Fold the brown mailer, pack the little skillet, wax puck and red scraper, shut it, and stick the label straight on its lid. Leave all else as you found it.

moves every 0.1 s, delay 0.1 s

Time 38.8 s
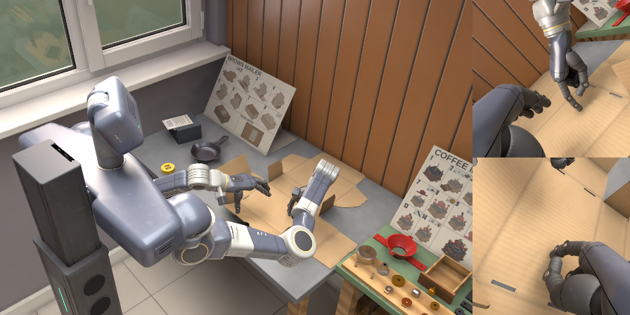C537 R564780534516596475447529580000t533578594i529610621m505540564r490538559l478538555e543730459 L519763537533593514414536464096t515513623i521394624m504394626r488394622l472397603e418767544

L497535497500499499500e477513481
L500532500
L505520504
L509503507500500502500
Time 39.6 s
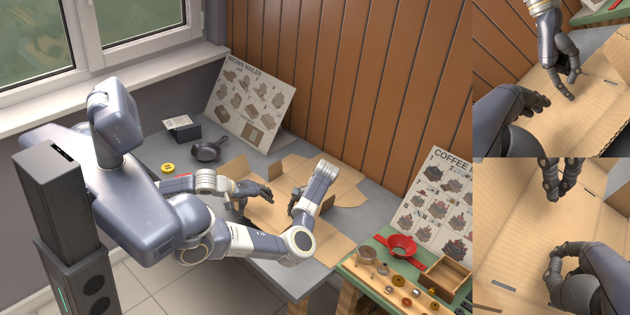C537 R564780534516596475447530580000t533578594i529610622m505540564r490538559l478538555e544730459 L524771541524597510411526462096t517517621i521394624m504394625r488393622l472397603e424763549

Ri498500500 L522493520494500515500t497492503
L521498520494500515500t497490503
L518505517494500514500t496488504
L508515507494500514500t496486505
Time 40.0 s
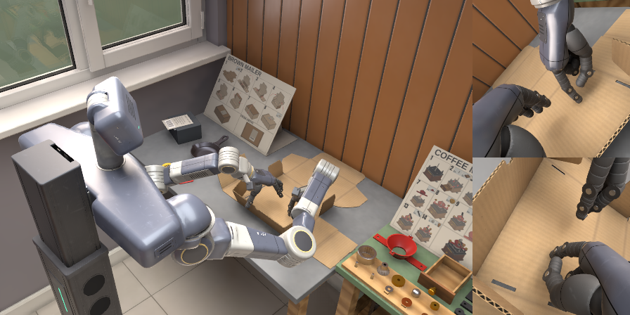C537 R564780534516596475447529580000t533578594i529610622m505540564r490538559l478538555e544730459 L532768548501600501408501461096t516519620i521394624m504394625r488393622l472397603e440750555

Ri498500499 L498524497493500515500t497486505
Ri498502499 L495526494493500515500t498488503
Ri498501500 L495524494495500513500
L496520496497500507500t500494502e503498499
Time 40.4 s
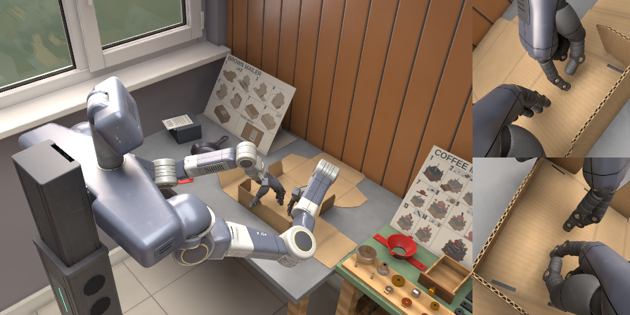C537 R564780534516596475447529580000t533578594i529610621m505540564r490538559l478538555e544730459 L531777546478597491411476462096t513509623i521394624m504394625r488393622l472397603e446746553

R500509499495501496500i498500500 L498517499t501494502
R500496501495502496500e503491503 L498515501t502495502
R501480502495503497500i499500500 L498514501
R503461501497508499500i501499500 Lt501495501
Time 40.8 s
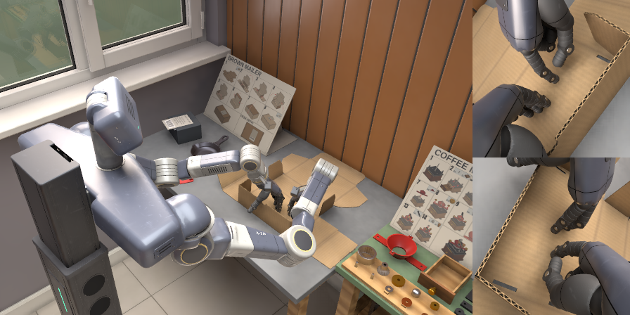C537 R564778534517594472449533580000t533578594i527610621m505540564r490538559l478538555e545727459 L531779545476596489411474462096t515511623i521394624m504395625r488393622l472397603e446746554

R503454499499512501500 Lt500495501
R505464499500514504500
R507477502501516507500i501500500 Lt499499500m500496500
R508486504501516509500 Lm500495500
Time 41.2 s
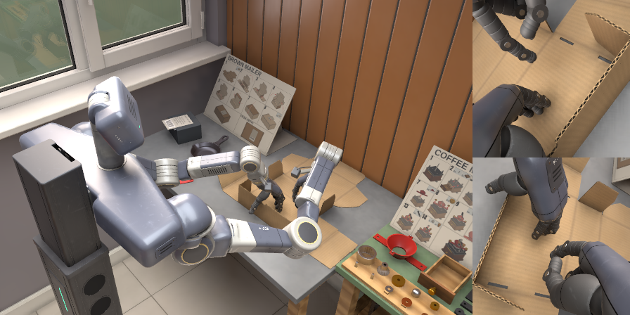C537 R566761534507595469464531588000t533578594i528610621m505540564r490538559l478538555e547721460 L531780546477597490411475462096t516508624i521394624m504397625r488393622l472397603e446746554

R508490504501515510500 Lt498500500
R508493505501514511500 Lt498501500m500494500
R508494505502514511500e500493506 Lt498501500m500493500
R508495505502514510500e500494504
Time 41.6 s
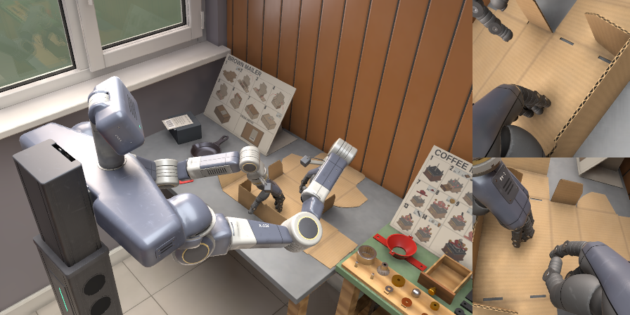C537 R569757536485595472480525595000t533578594i529610621m505540564r490538559l478538555e547718462 L531780546477597491411476462096t515511623i521394624m504397625r488393622l472397603e445747554

R508497504502514510500e500496505 Lt499499500m500492500
R508498505502514511500
R508499505502514511500
R507499505502514511500 Lm500491501
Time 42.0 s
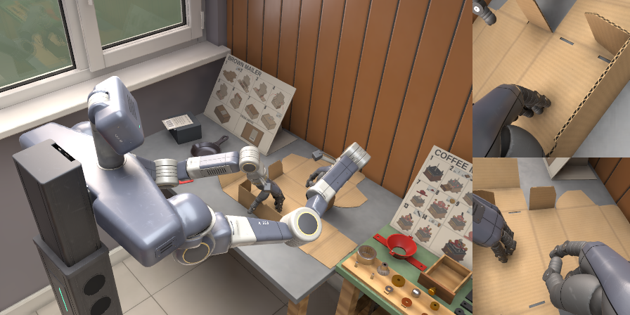C537 R572755538464591480498520598000t533578594i529610621m505540564r490538559l478538555e546716464 L531780546478597491411476462096t515512623i521394624m504396625r488393622l472397603e445747554

R508499505502514510500 Lm500490500
R508500505502514510500
R507500505502514511500 Lm500489499
R507500505502514511500 Lm500488499
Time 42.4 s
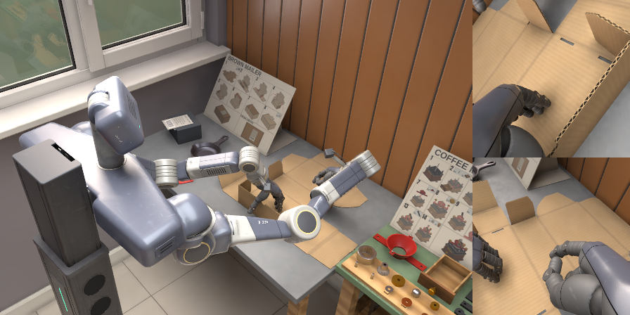C537 R575754541446584493516518597000t533578594i529610621m505540564r490538559l478538555e546716466 L531780546478597491411476462096t515512623i521394624m504396626r488393622l472397603e445747554

R507500505502514511500 Lt500498500
R507500504502514511500 Lm500487499
R507500504502514511500 Lt500498500
R507500504502514511500 Lt499498500m500486498
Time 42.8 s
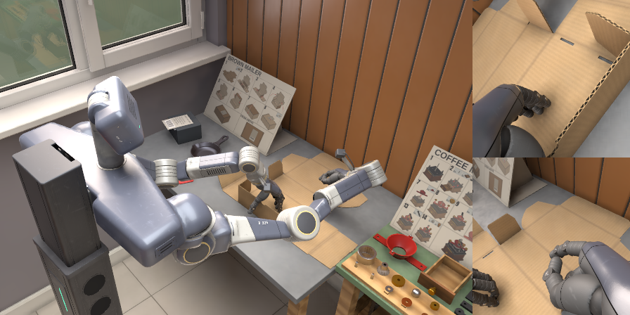C537 R578754543432573509534520592000t533578594i529610621m505540564r490538559l478538555e545717466 L531780546478597491411476462096t516511623i521394624m504396626r488393622l472397603e445747554

R507500504502514511500 Lt499497500
R507501504502514511500 Lm500485498
R506501504502514511500
R506500505502514511500 Lm500485497
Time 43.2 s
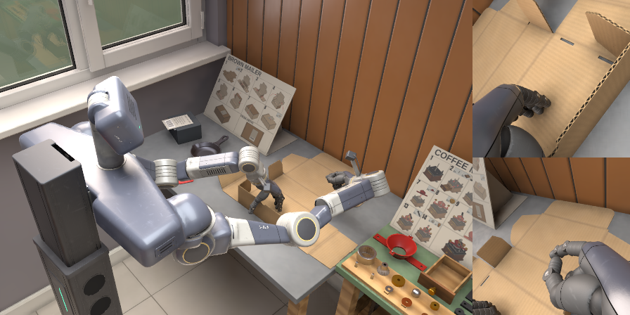C537 R581753546425560527549524584000t533578594i529610621m505540564r490538559l478538555e545721463 L531780546478597491411476462096t516508623i521394624m504396626r488393622l472397603e445747554

R506501505502514511500 Lm500484497
R506500504502514511500
R506500504502514511500e499513487 Lm500484497
R506501504502514511500 Lm500483497
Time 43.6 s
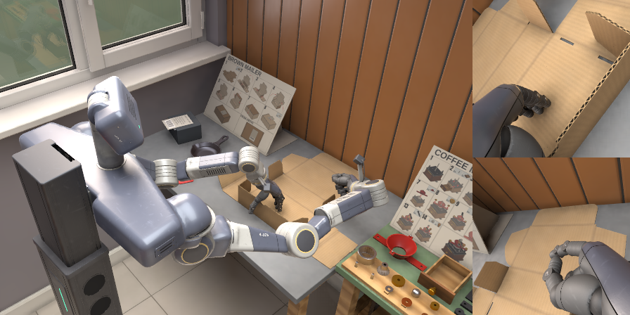C537 R583752548423545545562531572000t533578594i529610621m505540564r490538559l478538555e545727458 L531780545478597491411476462096t516508623i521394624m504396626r488393622l472397603e445747554

R505501504502513510500 Lm500483496
R503500503501508506500 Lm500482496
R501500502501503502500
R500500501
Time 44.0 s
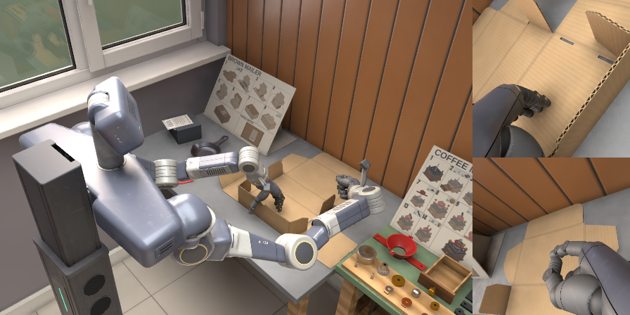C537 R585752550427535558568538563000t533578594i529610621m505540564r490538559l478538555e544731455 L531780546478597491411476462096t515508623i521394624m504391625r488393622l472397603e445747554

Lm500487497
hold
Lm500488498
R500502501
hold
Lm500489498
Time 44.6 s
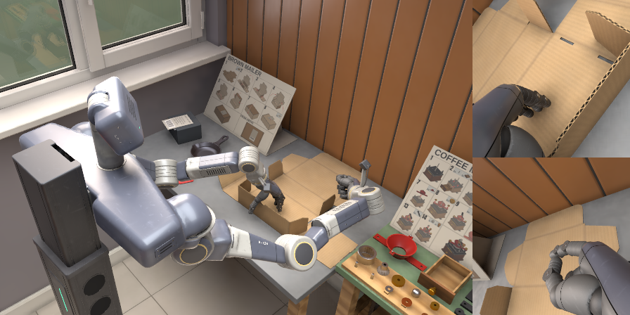C537 R585753550427535558568537563000t533578594i529610621m505540564r490538559l478538555e544732456 L531780546478597491411476462096t515508623i521394624m504391625r488393622l472397603e445747554

hold
Lm500490499
hold
hold
Lm499491499
hold
hold
Lt500500501m500492499
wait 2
Lt500498500
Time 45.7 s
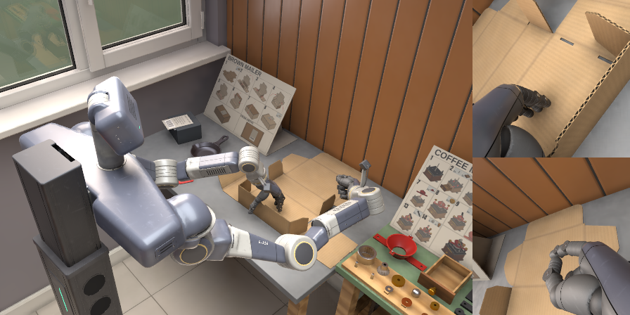C537 R585753550427535558568537563000t533578594i529610621m505540564r490538559l478538555e544732456 L531780546478597491411477462096t515510623i521394624m504392625r488393622l472397603e445747554

Lm500493500
hold
hold
Lm499493500
hold
hold
Lm500494499
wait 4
Lm500495500
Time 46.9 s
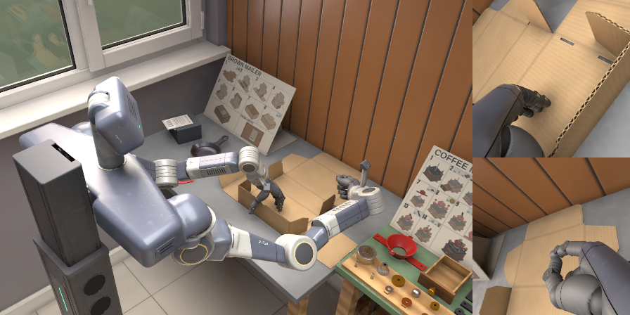C537 R585753550427535558568537563000t533578594i529610621m505540564r490538559l478538555e544732456 L531780546479597491411477462096t516509623i521394624m504393625r488393622l472397603e445747554

hold
Lm500495501
Lm500496501
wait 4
Lm499496500
hold
Rt500497503m500500501
Rt498482517i498499501m500498514
Rt493452530i496497502m500513543r500500502l501500501 L496511501498500505500
Rt487427526i496495503m500547556r500500503l501501503
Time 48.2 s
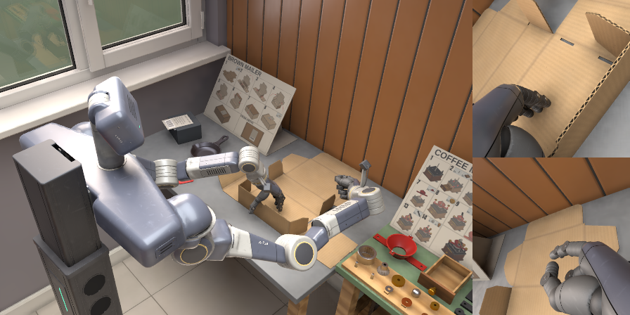C537 R585753550427535558568537563000t531559613i527609622m505538583r490538559l478538555e544732455 L531780546478597491411477462096t516509623i521394624m504393625r488393622l472397603e445747554

Rt486434512i497497502m501559542r500502506 Lm500497500
Rt489456499m501548517l501500502
Rt494478496m501526502l500500502 Lm500497501
Rm500513499
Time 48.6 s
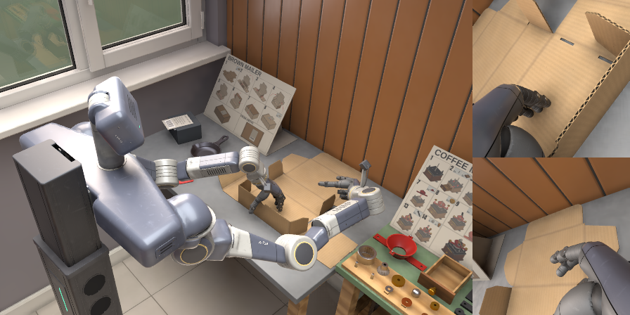C537 R586753550427535558568537563096t516492624i524606624m506600626r490540565l479538558e544732455 L531780546478597491411476462096t516509623i521394624m504393625r488393622l472397603e445747554

Rm500506500r500500501 Lm499497501
Rl501501501
hold
Lm499497501
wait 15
Lt499499500
hold
hold
hold
hold
Lm499498501
hold
hold
hold
hold
hold
hold
Lt500500501
R499510501
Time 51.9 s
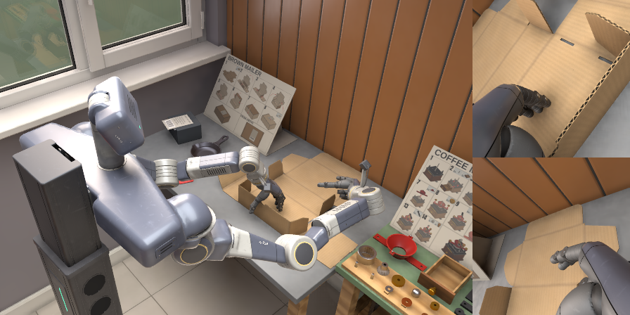C537 R586753550427535558568537563096t515487623i524606624m506606626r490540566l479539560e544732455 L531780546478597491410477462096t515509622i521394624m504393625r488393622l472397603e445747554

R497531503
R495545504499501501500 Lt500498500
R495544505
R494533503
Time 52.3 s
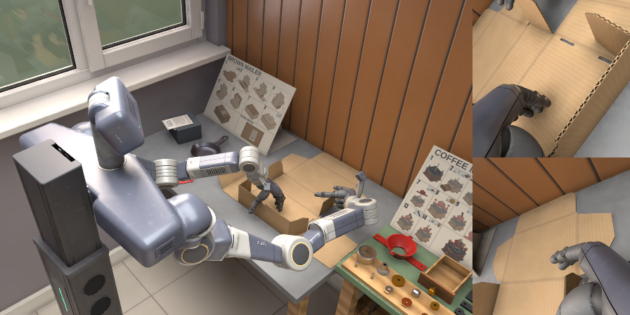C537 R584769552427535559568538562096t515488623i524606624m506606626r490540566l479539560e541735460 L531780546478597491410477462096t515509623i521394624m504394625r488393622l472397603e445747554

R492517498 L495511500
R492504494501500500500
R493494494502501501500
R493490494502502504500 Lt500499500
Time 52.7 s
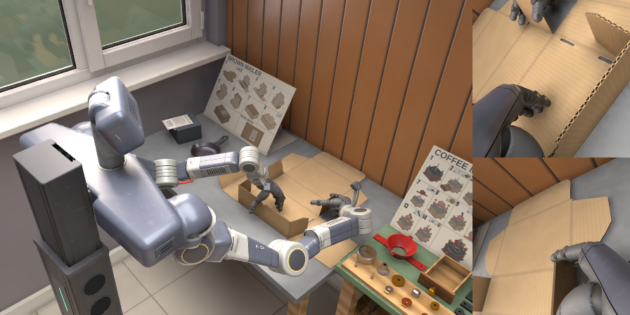C537 R581772550427533560568537563096t515488623i525608623m507607625r490540566l479539560e538741456 L531780546478597491410477462096t515509623i521394624m504394625r488393622l472397603e445747554

R492487493503503507500i499497501m500499500
R490485492505504508500t500502501i499492503m499497501e494513480 Lm499497500
R487485489507506507500t500508502i499490503m499492501r500501499l500500499
R484486486509506504500t500518504i499487504m499486502r500500497l500500497 Lm499497500
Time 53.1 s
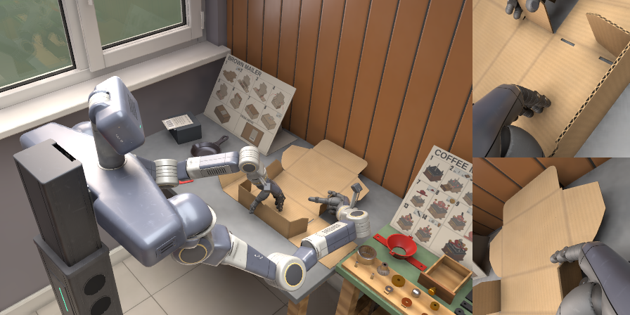C537 R578765547429522567569539561096t515491624i524602625m508611624r490540566l479539559e535748447 L531780546478597491410477462096t515508622i521394624m504394625r488393622l472397603e445747554

R480490484511505500500t500531504i499483503m498478502r500500497
R477494483511505496500t500529502i499486502m498479502r500500497l501500497
R476500482510504492500t501530499i499486501m497478502r500500497l501501498 Lm498496501
R476506482510503490500t501514499i500495500m497483500r500500497l501501498
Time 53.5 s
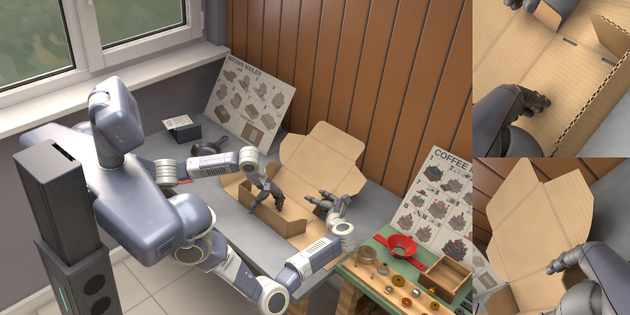C537 R570761540436514575576522561050t516525627i523584629m510596626r490540562l479539556e522761438 L531780546478597491410476462096t515508622i521394624m504394625r488393622l472397603e445747554

R478511484509502490500t499482498i501499498m497482500r500500504l500500504 Lt501500501m498496501
R480513488508501492500t499479498i501505497m497488499r500501504
R483515492507500494500t499482497m496493499r500501504
R488515495505499496500t500496498i500501498m496493498r500500502 Lt501498500
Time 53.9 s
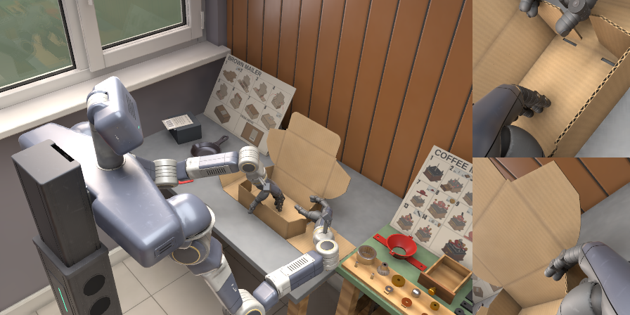C537 R562764534440513579580501560058t515511625i524584626m510583625r490541565l479539559e508769435 L531780546478597491410476462096t515510623i521394624m504394625r488393622l472397603e445747554

R494513498502499498500m496494499 Lt501498500
R497511501500499499500t500503500i500496500m496497501
R498511503500499500500t500509500m497498501r500500499l500500499
R498511503t501517498i500493500m497494499r500500497l500500497
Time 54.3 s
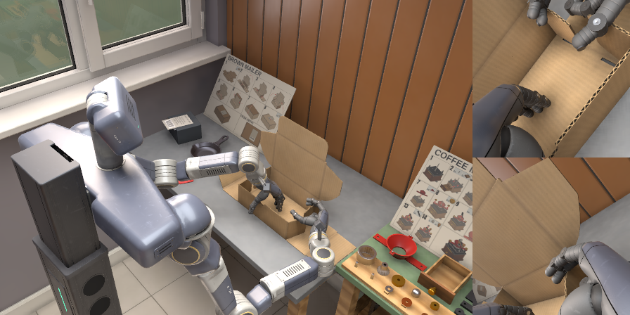C537 R560766533440513579579493561052t515513624i524581625m510579625r490540566l479539560e506770436 L531780546478597491410477462096t516509623i521394624m504394625r488393622l472397603e445747554

Rt501517498i499493500
Rt499507499m497497499r500500497l501500497
Rt499497501i500499500m497502501r500500497
Rt499493501i500502500m497503501l500500498
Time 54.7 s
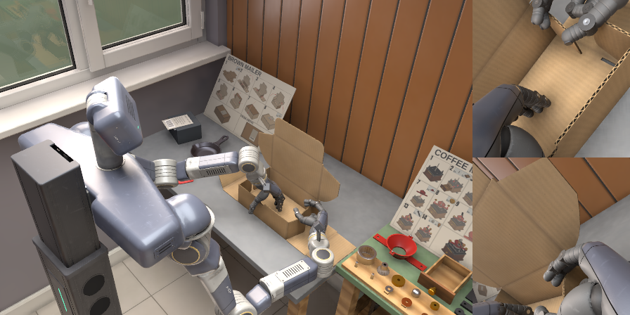C537 R560766534440513579579493561034t517526623i523575625m509575624r491540562l479540556e505770436 L531780546478597491410476462096t516509623i521394624m504394625r488393622l472397603e445747554

Rt499492501i500503500m497503501r500500497l500500498
Ri500503500m497503501r499501498l500501499 Lt499499501m498496501
R500509502t498495500r499501500
Rt499496500l500500501 Lt499499500
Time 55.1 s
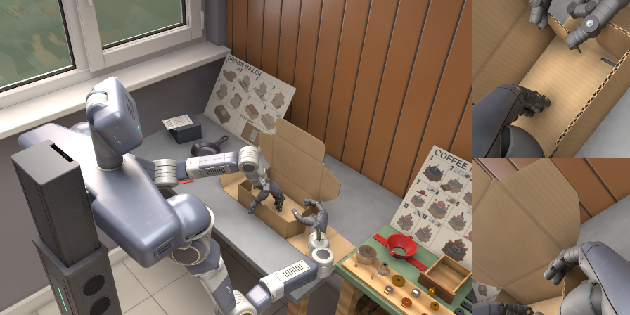C537 R560766534440513579579493561044t516519624i523578625m510578625r490541560l479540554e505770436 L531780545478597491410477462096t515510623i521394624m504393626r488393622l472397603e445747554

Rt499496500i500501500m496501500r500500502l500499502 Lt500498500
Rr500500503l500499502
Rt498497500i500501500m496501500
Rt498497500r500500502l501500502 Lm498496500
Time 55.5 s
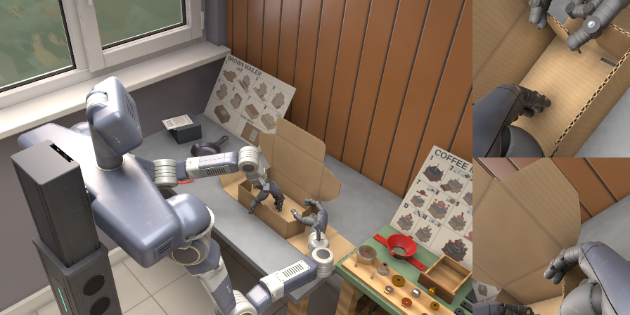C537 R560766534440513579579493561046t517517624i523578625m510578625r490541562l478539556e505770436 L531780545478597491410477462096t515509623i521394624m504393626r488393622l472397603e445747554

Ri500501500
Rm496501500
Rr500500501 Lm498497500
hold
hold
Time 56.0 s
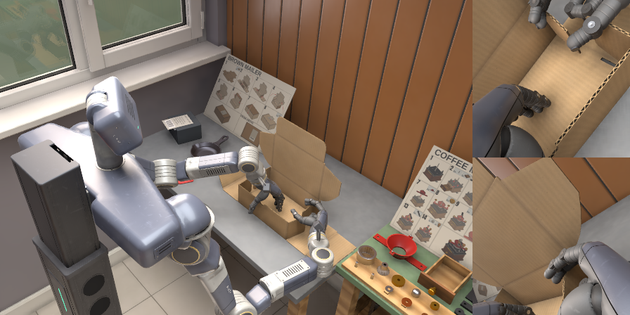C537 R560766534440513579579493561048t517517624i523579625m510579625r490541564l479539558e505770436 L531780545478597491410477462096t515509623i521394624m504393625r488393622l472397603e445747554

Rr500500501
hold
Rl500500501
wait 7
Lm498498500
Lt501499500
hold
Lm498498501
hold
hold
hold
hold
Lt499500501
Lm498499502
hold
hold
hold
Lt500498500
hold
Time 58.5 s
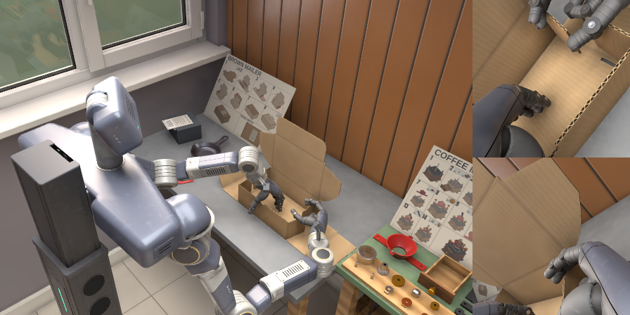C537 R560766534440513579579493561048t517516624i523579625m510579625r490541565l479539559e505770436 L531780545478597491410476462096t516509623i521394624m504393625r488393622l472397603e445747554

hold
Lm498498500
hold
hold
hold
hold
hold
hold
hold
Lm498499501
hold
hold
hold
hold
hold
hold
hold
hold
hold
hold
hold
Lt499499500
hold
hold
hold
hold
hold
hold
Lt500500501
hold
Lm499499502
Lt501497500
Lt501497500
hold
hold
Lm498499500
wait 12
Lt499499501m499499501
hold
hold
Lt500498500
hold
hold
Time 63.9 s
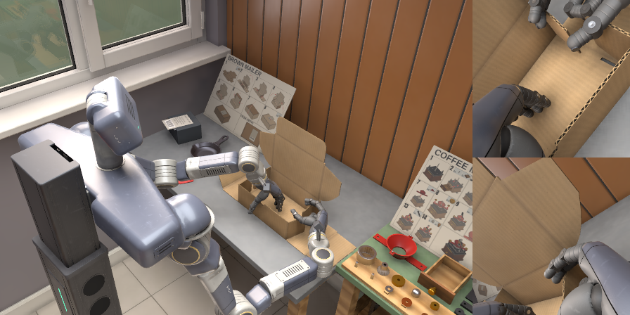C537 R560766534440513579579493561048t517516624i523579625m510579625r490541565l479539559e505770436 L531780545478597491410476462096t516508623i521394624m504394625r488393622l472397603e445747554

hold
hold
hold
hold
Lm498499501
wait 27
Lm499499501
hold
hold
hold
hold
hold
hold
hold
hold
hold
Lm498499501
hold
L496505500498500505500
L493489498498501505500
L490470497498503503500
L491453498498507498500t500503501m501501500
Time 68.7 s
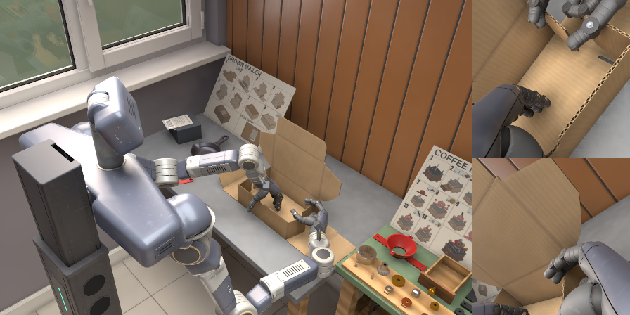C537 R560766534440513579579493561050t517515624i523579625m510579625r490541565l479539559e505770436 L528773545476596490410474465096t515508623i521394624m502392626r488393622l472397603e446745555

Rm497501501 L492449501499510496500t500504500
Rt498499500i500501500r500500501 L493448503499511494500m501501499
R500509501t498497500i500502500m497502500 L492451507499513493500t500500501i500501500m501502499r500502500l500499500
Ri500503500m497503500l500500501 L489461515499515492500e490490517
